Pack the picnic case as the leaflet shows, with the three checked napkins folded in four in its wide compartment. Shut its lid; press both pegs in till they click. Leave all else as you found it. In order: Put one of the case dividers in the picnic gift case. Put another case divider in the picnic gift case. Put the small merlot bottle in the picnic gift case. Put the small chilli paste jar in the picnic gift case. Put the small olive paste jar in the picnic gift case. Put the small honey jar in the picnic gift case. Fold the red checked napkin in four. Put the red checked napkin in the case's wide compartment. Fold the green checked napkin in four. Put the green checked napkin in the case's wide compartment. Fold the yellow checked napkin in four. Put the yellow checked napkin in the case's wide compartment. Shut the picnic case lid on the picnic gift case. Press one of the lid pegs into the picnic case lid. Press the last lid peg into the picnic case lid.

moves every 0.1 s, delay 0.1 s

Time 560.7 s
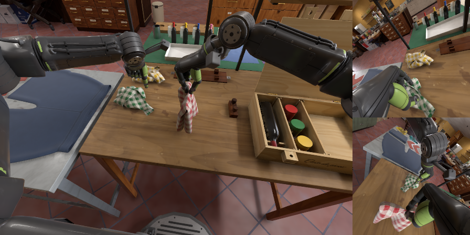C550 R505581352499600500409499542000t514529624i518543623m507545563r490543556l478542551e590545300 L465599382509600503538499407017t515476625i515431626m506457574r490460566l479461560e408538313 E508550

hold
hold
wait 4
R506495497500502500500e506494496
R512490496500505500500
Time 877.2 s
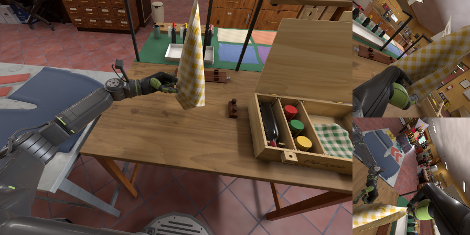C550 R510520368497589545406481530000t512540625i517551625m506545563r490543556l478541551e581521298 L500590362591506459459499409013t515473624i515433625m507457574r490460566l478461559e403591298 E508550

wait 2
Lt500497500i500503500
Lt500495500i500504500
Li500504500
Lt500496500i500505500
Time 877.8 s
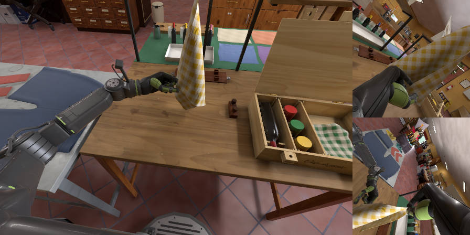C550 R510520368497589545406481530000t512540625i517551625m506545563r490543556l478541551e581521298 L500590362591506459459500409008t515469624i515436625m507457574r490460566l478461559e403591298 E508550

Lt500496500i500505500
Lt500496500i500505500
Lt500496500i501505500
Lt500496500i501505500
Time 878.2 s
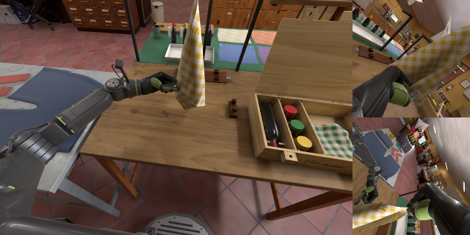C550 R510520368497589545406481530000t512540625i517551625m506545563r490543556l478541551e581521298 L500590362591506459459500409001t515465624i516442626m507456574r490460566l478461559e403591298 E508550

Lt500496500i501505500
Lt500496500i500505500
Lt500496500i500504500
Lt500495500i501506499
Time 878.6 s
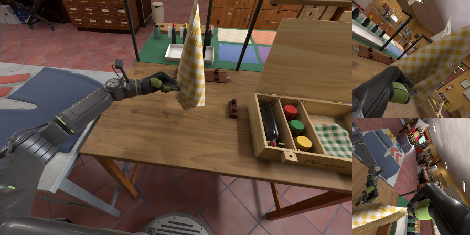C550 R510520368497589545406481530000t512540625i517551625m506545563r490543556l478541551e581521298 L500590362591506459459500409000t515461625i516446626m507456574r490460566l478461559e403591298 E508550

Lt500494499i501506498
Lt500493499
Lt500493498i501507498
Lt501486495i502513495m500500497r500500497l500499498
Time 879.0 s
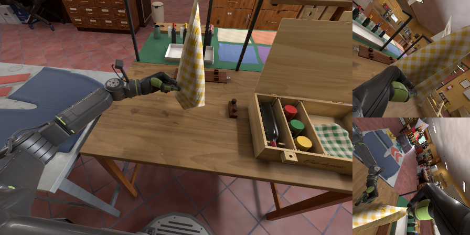C550 R510520368497589545406481530000t512540625i517551625m506545563r490543556l478541551e581521298 L500590362591506459459500409000t515461626i517448626m507456574r490460566l478461559e403591298 E508550

Lt502479492i504519492l501500497
Lm500500497r500500497l501499497
Li504520492m500500497r500500497l501499498
Lm500500497l501499498
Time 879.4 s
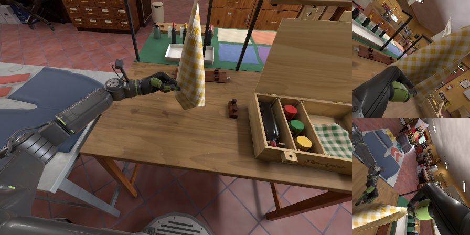C550 R510520368497589545406481530000t512540625i517551625m506545563r490543556l478541551e581521298 L500590362591506459459500409000t515460625i516448626m507456571r490460563l479460556e403591298 E508550

Lm500500497r500500497l500500498
Lm500500497l500500498
Lm500500497r500499497l500500498
Lm500500497l500499498
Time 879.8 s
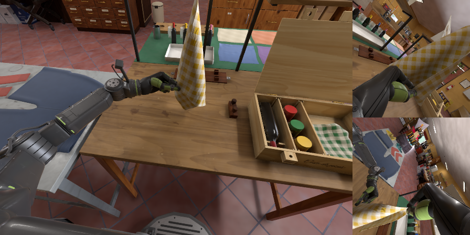C550 R510520368497589545406481530000t512540625i517551625m506545563r490543556l478541551e581521298 L500590362591506459459500409000t515461625i517448626m507456567r490460560l479460554e403591298 E508550

Lm500500497r500499497l500499498
Lm500499498r500499498
R501499499499502501500 L497497500501499501500m500499498l500499499
R503500499499505501500 L493496501501499503500r500499499
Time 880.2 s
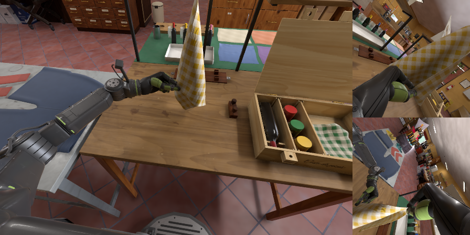C550 R510520368497589545407481531000t512540625i517551625m506545563r490543556l478541551e581521298 L500590362591507459459500409000t515461625i517448626m507456564r490458557l478459552e403591298 E508550

R504501499498508501500 L488493503502499506500r500499499
R506502498496511501500 L484492505504498509500
R507503499495513502500 L482490506505498510500
R507503499496513502500 L482489506504498510500
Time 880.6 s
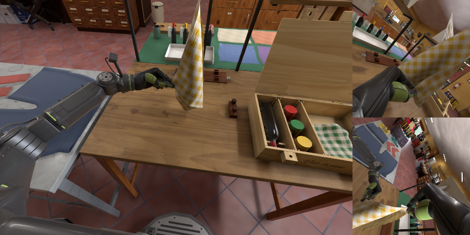C550 R512521368501591541412482544000t512540625i517551625m506545563r490543556l478541551e582520297 L494588365591518462462499408000t515461625i517448626m507455563r490457556l478458551e399586298 E508550

R508504499496513502500 L483488507504498510500
R508504499496513502500 L485488507504499510500
R508506500495513501500 L486488507504499510500e493477504
R508506499496513501500 L486487507504498510500e493478503
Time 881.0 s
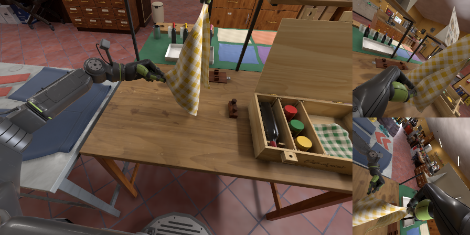C550 R515523368506594534423483562000t512540625i517551625m506545563r490543556l478541551e583519296 L486584368588533465464499407000t515461625i517448626m507455563r490457556l478458551e394578298 E508550

R508506499496513502500 L487486507504498511500
R509506499496514503500 L488487506504498511500
R510507499496514503500e502496498 L489485507505499512500
R511509500496514503500 L489484507505499512500
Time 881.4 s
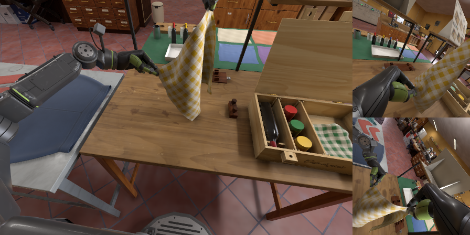C550 R518527368509596526438485577000t512540625i517551626m506545563r490543556l478541551e583518295 L480579372582549470466499406000t515461625i517449626m507455563r490457556l478458551e392569299 E508550

R511509500496514504500 L490483508504499512500
R511511500496514504500 L490483508504499513500
R511512499496514503500 L491482508505499513500
R511512499496514503500 L492482508505499512500
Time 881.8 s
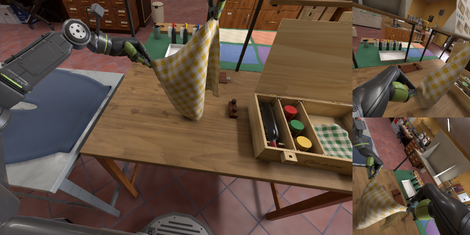C550 R523532369508598518457487589000t513540625i517551626m506545563r490543556l478541551e585518295 L474573376572565475468499405000t515461625i517449626m507455563r490457556l478458551e392561302 E508550

R511511500496514504500 L494483508504499512500
R510511500496514504500 L495483507504499512500
R510510500496514503500 L496483507504499512500
R509509499497513503500e500499499 L498484506504499512500
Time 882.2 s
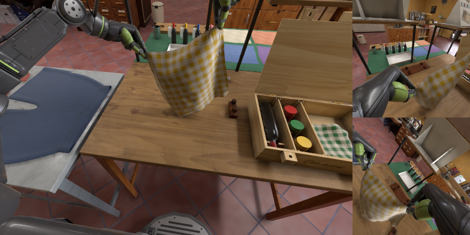C550 R527538369505599510477492597000t513540625i517551626m506545563r490543556l478541551e586519295 L470567381559578481469500405000t515461625i517449626m507455563r490457556l478458551e395553305 E508550

R509509499498513504500 L499484506504499511500
R509509499498512505500 L499485505503499510500
R509509499498512504500 L499485505503499510500
R508509500499512504500 L499485506503499510500
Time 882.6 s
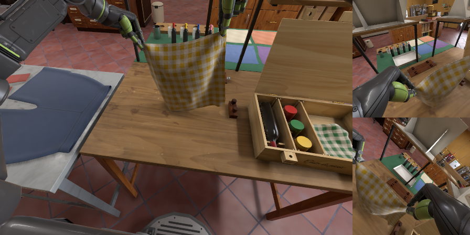C550 R530542369500600505497495600000t513540625i517551626m506545563r490543556l478541551e587519294 L469561384546588486471499404000t515461625i517449626m507455563r490457556l478458551e399547308 E508550

R507509500499512504500 L499486506503499509500
R507509499498512504500 L500486505503500509500
R507509499498512504500 L501486504504499510500
R507508499499511504500 L502486504504499510500
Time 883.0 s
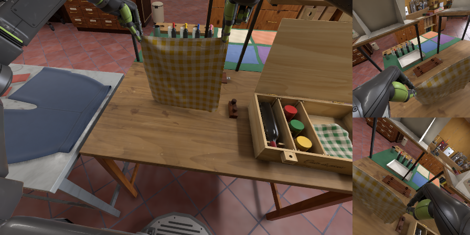C550 R533546370495600503515497599000t513540625i517551626m506545563r490543556l478541551e588521294 L468555387533594490472500404000t515461625i517449626m507455563r490457556l478458551e404541311 E508550

R506506499499509503500 L502489503502499508500e511485503
R504503499499506502500 L502492501501500505500
R502501499500503501500 L501495500501500503500
L500499499
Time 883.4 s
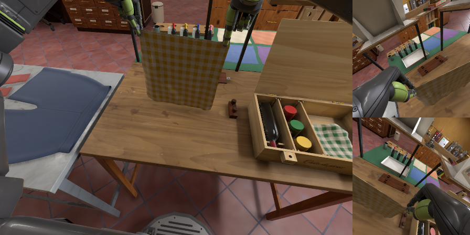C550 R534549370491600503527500596000t514540625i517551626m506545563r490543556l478541551e588522295 L468552389523597493472500404000t515461625i517449626m507455563r490457556l478458551e407535312 E508550

hold
hold
hold
hold
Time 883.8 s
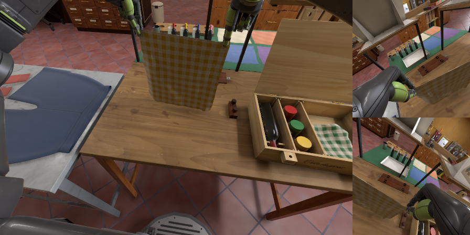C550 R534549370491600503527500596000t514540625i517551626m506545563r490543556l478541551e589522295 L468552389522597493473500404000t515461625i517449626m507455563r490457556l478458551e408535312 E508550

hold
hold
hold
hold
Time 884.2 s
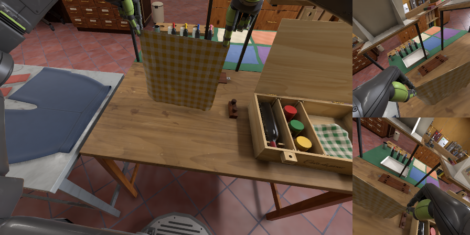C550 R534549370491600503527500596000t514540625i517551626m506545563r490543556l478541551e589522295 L468552389522597493473500404000t515461625i517449626m507455563r490457556l478458551e408535312 E508550

hold
hold
R501499499
hold
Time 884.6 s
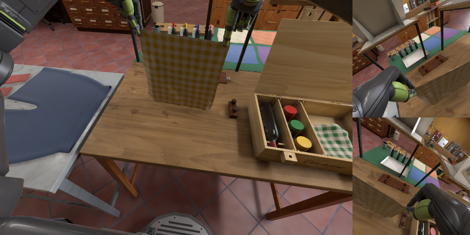C550 R534549370491600503527500596000t514540625i517551626m506545563r490543556l478541551e589522295 L468552389522597493473500404000t515461625i517449626m507455563r490457556l478458551e408535312 E508550

hold
hold
R501501498 L500501498
R500504497 L500504497
R500508494 L499507495
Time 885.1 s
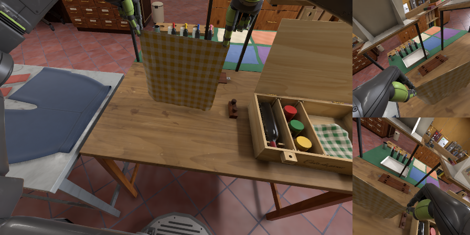C550 R534550370491600503527500596000t514540625i517551626m506545563r490543556l478541551e589522295 L468552389522597493473500404000t515461625i517449626m507455563r490457556l478458551e408535312 E508550

R499510492 L498509492
R499511489 L498511490
R498511487e506502497 L497511488
R498511486e505501497 L496511486
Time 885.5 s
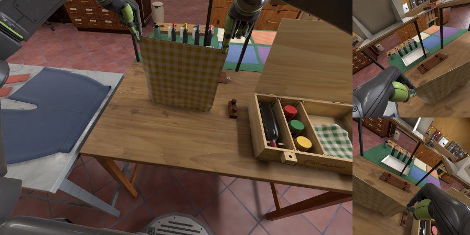C550 R534554367491600503527500596000t514540625i517551626m506545563r490543556l478541551e591524294 L467557386522597494473500404000t515461625i517449626m507455563r490457556l478458551e404538310 E508550

R497510484499500501500 L495511485
R496511480 L495510481499500500500
R495511477498501500500 L494510477498500500500
R493510475498500500500 L493511475498500501500
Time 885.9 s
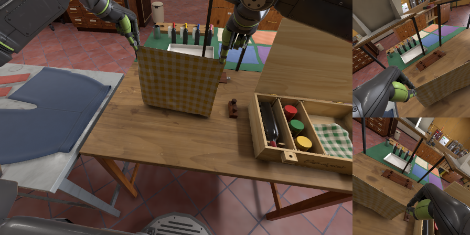C550 R532559360490599502527501596000t514540625i517551626m506545563r490543556l478541551e594525293 L465562380522597493473500404000t515461625i517449626m507455563r490457556l478458551e398541307 E508550

R492510473498500501500 L492511474498500501500
R494512474 L493511475
R495513477498500500500 L494512477498500501500
R495514480498500500500e502501499 L495514479e488502488
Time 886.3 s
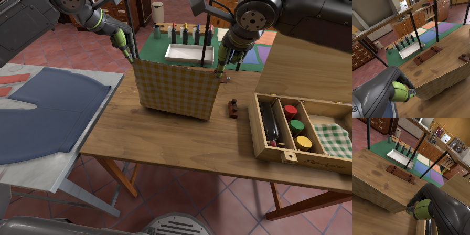C550 R529565350489599500528503596000t514540625i517551626m506545563r490543556l478541551e597526292 L462567369522597491473497404000t515461625i517449626m507455563r490457556l478458551e390544301 E508550

R495514481498500501500 L495514480498500501500
R496514481498500501500 L495514481498500500500
R496515481498500500500 L496515482498500500500
R496515481498500500500 L496515482498500501500
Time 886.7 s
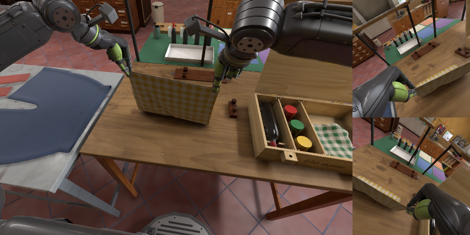C550 R526571342488599497528506596000t514540625i517551626m506545563r490543556l478541551e598528292 L459574361521597488473494404000t515461625i517449626m507455563r490457556l478458551e385545295 E508550

R496516482498500501500 L496515483
R496517482498500501500 L496516483498500501500
R496516483 L495517483
R496517483498499500500 L496518483498501500500
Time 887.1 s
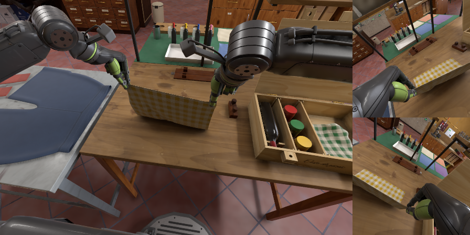C550 R524579334488599495528508596000t514540625i517551626m506545563r490543556l478541551e598531292 L457581353520597486473491404000t515460625i517449626m507455563r490457556l478458551e381548290 E508550

R496518482 L496518483498500500500
R496518483498500501500e498506503 L496518483498500501500
R496519483e498506503 L496519484
R496520484498500501500e497509504 L496519484499500501500
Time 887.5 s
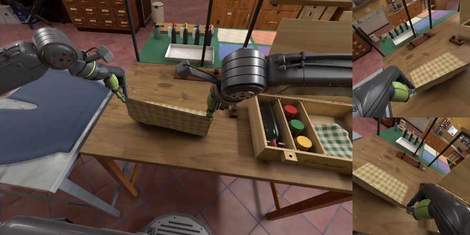C550 R522587327488599492527511596000t514540625i517551626m506545563r490543556l478541551e598534294 L455590346520597483473489404000t515460625i517449626m507455563r490457556l478458551e377550285 E508550

R497519484e498510504 L496519485498500501500
R498514488499500500500e499506503 L498514489
R499509493499500500500 L499509493499500500500
R500504496 L500503496
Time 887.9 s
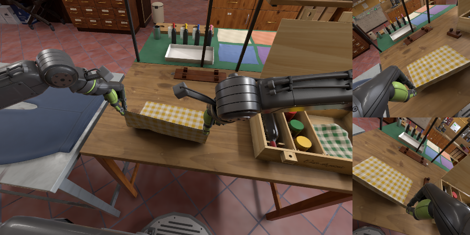C550 R521595321487599490527513595000t514540625i517552626m506545563r490543556l478541551e597537295 L453598340519596481473487405000t515460625i517449626m507455563r490457556l478458551e375552281 E508550

hold
hold
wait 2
R502499502 L501499502
R503499507499500500500 L502499506499500500500
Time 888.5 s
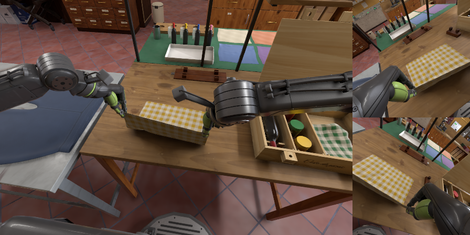C550 R520597320487599490527514595000t514540625i517552626m506545563r490543556l478541551e597538296 L453599339519596481473486405000t515460625i517449626m507455563r490457556l478458551e375552280 E508550

R505499512498499501500 L503498510498499501500
R506499516498499501500 L504498513498499501500
R506500516498499501500 L505498513498499501500
R505500516498499500500 L504498513498499501500
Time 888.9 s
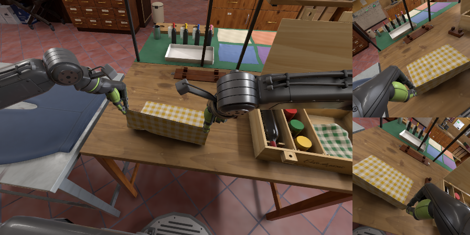C550 R522597325486598487526516595000t514540625i517552626m506545563r490543556l478541551e598539295 L454599344518596478474484405000t515460625i517449626m507455563r490457556l478458551e377553285 E508550

R505499516498499500500 L504498513498499500500
R505499515498499501500 L504498514498499500500
R506500514 L504499513
R506501514499499501500 L504500513499499501500
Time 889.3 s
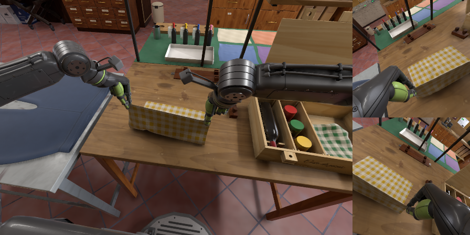C550 R523597333485598483525520595000t513540625i517552626m506545563r490543556l478541551e599540295 L456599350518595475475480405000t515460625i517449626m507455563r490457556l478458551e381553290 E508550

R505503513498500500500 L504502512499499501500
R504505513 L504505513499500501500e509500511
R504508512499500500500 L503508513499500501500e508498510
R505510512 L503510512499500500500e509500510
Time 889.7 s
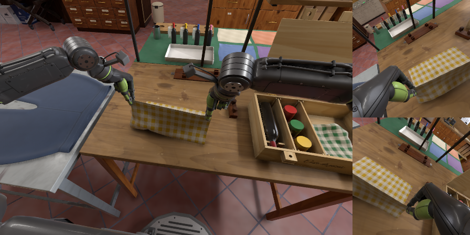C550 R525598339485597481524522594000t513540625i517552626m506545563r490543556l478541551e598542295 L457600356517595473476478405000t515460625i517449626m507455563r490457556l478458551e384553295 E508550

R505512511499500501500 L504511512499500500500e509504510
R504512511499500501500e497504502 L504511512499500500500e511506510
R504513511499500500500e495504504 L503512511499500501500
R504511512499500500500 L503511512499500501500
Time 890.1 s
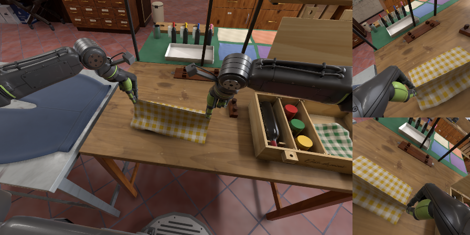C550 R526603344484596479524525594000t513540625i517552626m506545563r490543556l478541551e597544296 L458605361517594471476476406000t515460625i517449626m507455563r490457556l478458551e388554299 E508550

R504512510 L504512511
R504510510 L504510511
R505510510500500500500 L503509510500500500500
R504509510 L503509510
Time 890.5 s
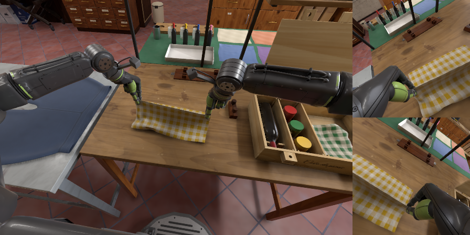C550 R528609350484596478524526594000t513540625i517552626m506545563r490543556l478541551e596548297 L460611367516594470476474406000t515460625i517449626m507455563r490457556l478458551e392557303 E508550

R504509510 L503509510
R504510509 L503508510
R504510509 L503508509
R504509509 L503509509
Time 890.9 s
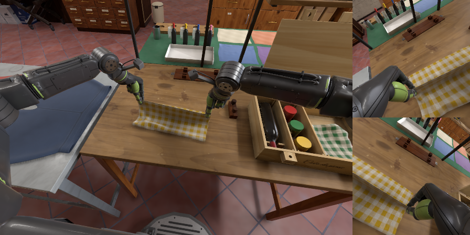C550 R529614355484596477524526594000t513540625i517552626m506545563r490543556l478541551e594551298 L461616372516594470476474406000t515460625i517449626m507455563r490457556l478458551e396559306 E508550

R504509509 L503509509
R504509508 L503508509
R503506506 L502506506
R502503503 L501503503
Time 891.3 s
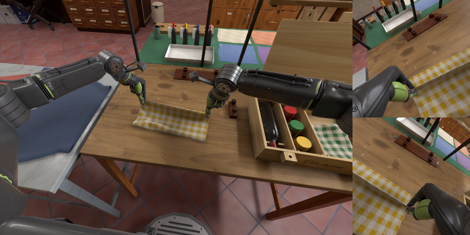C550 R530618359484596477524526594000t513540625i517552626m506545563r490543556l478541551e593554299 L462620376516594470476474406000t515460625i517449626m507455563r490457556l478458551e400561308 E508550

R501501501
R501500499
hold
hold
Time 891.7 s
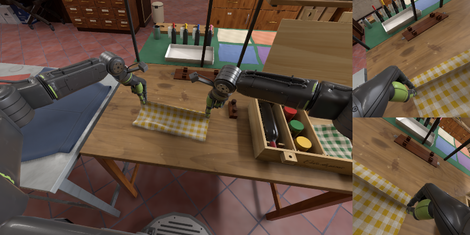C550 R530620360484596477524526594000t513540625i517552626m506545563r490543556l478541551e592555299 L462622377516594470476474406000t515460625i517449626m507455563r490457556l478458551e401562309 E508550

R501500500 L501500500
R502501501 L501501502
R502502502499500500500 L501502503499500500500
R502503503 L502502504
R502504504 L502503505
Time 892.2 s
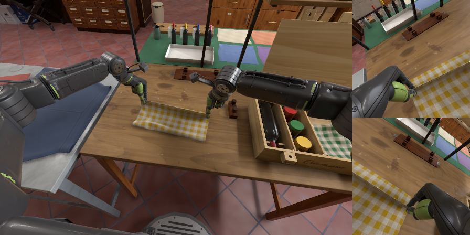C550 R531620361484596477524527593000t513540625i517552626m506545563r490543556l478541551e591555299 L463623378516594469476474407000t515460625i517449626m507455563r490457556l478458551e402562310 E508550

R503504504499500500500 L502503505499500501500
R503504504 L502503504
R502504504 L501504504
R502504504499500500500 L502504504499500500500
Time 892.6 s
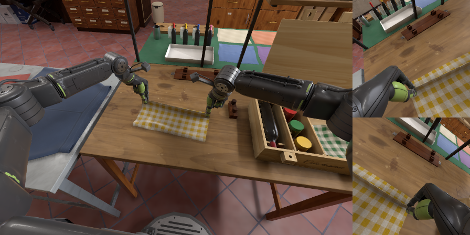C550 R531623363484596476524528593000t513540625i517552626m506545563r490543556l478541551e590556300 L464624380516593468476472407000t515460625i517449626m507455563r490457556l478458551e405563311 E508550

R502504503 L502503504
R502503502 L501502503
R502501501 L501501502
R501500500
